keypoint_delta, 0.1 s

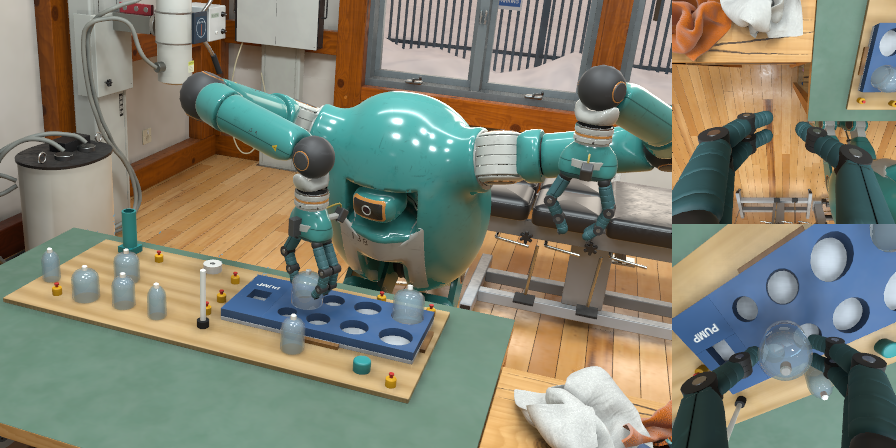R -15 599 1242, 0 100 0, 70 0 -71, 50, tips 0 -34 145, 12 33 146, -12 34 146. L 430 446 1192, 0 100 -1, -92 0 39, 24, tips 0 21 146, 12 -20 147, -12 -20 147. Base. Camera 690, 2 36 93, 100 -6 0

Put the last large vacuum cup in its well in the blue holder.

R547502478511501488490500509t500512498i500490498m500489498 L500501500496499502504499498t500500500i500500500m500500500
